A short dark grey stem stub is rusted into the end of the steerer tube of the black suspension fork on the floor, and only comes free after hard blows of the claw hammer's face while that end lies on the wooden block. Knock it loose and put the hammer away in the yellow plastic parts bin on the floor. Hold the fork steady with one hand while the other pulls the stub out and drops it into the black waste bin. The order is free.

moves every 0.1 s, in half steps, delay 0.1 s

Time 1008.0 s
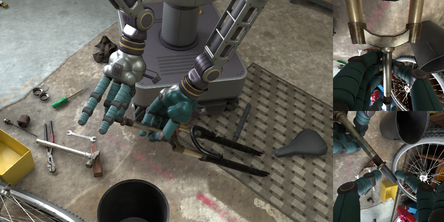C550 R474748453479588458463453420042t500462732i537664706m500532735r463664707e441572481 L508777455452586482517489402000t500511730i537492733m500488734r463495734e585599496

Rt500507499m500499499
hold
Rt500506500
Rt500503499i500499501m500494498
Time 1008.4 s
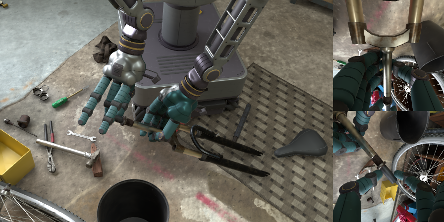C550 R474748453479588458463453419035t500468732i537664706m500531735r463664707e441572481 L508777455452586482517489402000t500511730i537492733m500488734r463495734e586599496

Rt500509497i500493506m500483495r500493506
Rt500516494i500490508m500472490r500490508
Rt500519493i500490508m500471489r500490508
Rt500519493i500490508m500471489r500490508
Rt500519493i500490507m500472489r500490507
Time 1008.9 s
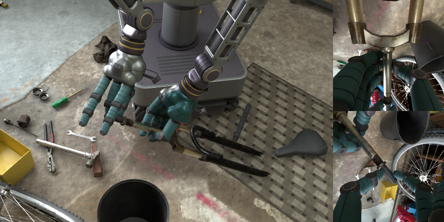C550 R473748453479589458464453419029t500469732i537655714m500526734r463655714e441572481 L508777455452586482517489402000t500511730i537492733m500488734r463495734e586599496

Ri500489507r500489507
Ri500489507r500489507
Rt500514495i500494504m500479492r500494504
Rt500505499i500502499m500493498r500502499
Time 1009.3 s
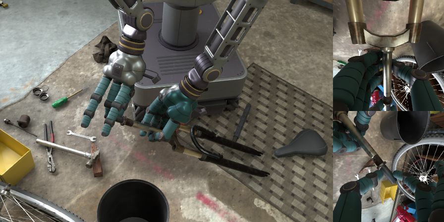C550 R473748453479589458464454419029t500469731i537643722m500526734r463643722e441572480 L508777455452586482517489402000t500511730i537492733m500488734r463495734e585599496

Rt500499500i500507496m500501500r500507496
Rt500499500m500501500
Rt500498500m500501500
Rt500498500m500501500
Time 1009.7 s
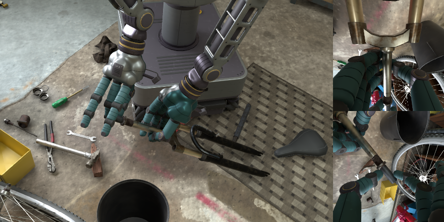C550 R473748453479588458464453419033t500468732i537647720m500529735r463647720e441572481 L508777455452586482517489402000t500511730i537492733m500488734r463495734e585599496

Rt500494500i500503498m500506500r500503498
Rt500492500i500509493m500508500r500509493
Rt500492500i500512490r500512490 Lr500507497
Rt500493501i500512490m500503500r500512491
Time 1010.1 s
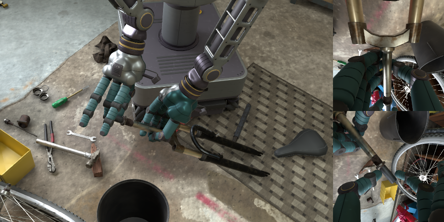C550 R473748453479588458463453420043t500463731i537653716m500535735r463653716e441572481 L508777455452586482517489402000t500511730i537492733m500488734r463495734e585599496

Rt500493501i500508493m500501500r500508493
R499498502496506498500i500505496r500505496
R497498501494512500500i500503498
R497500503492514499500e491526507
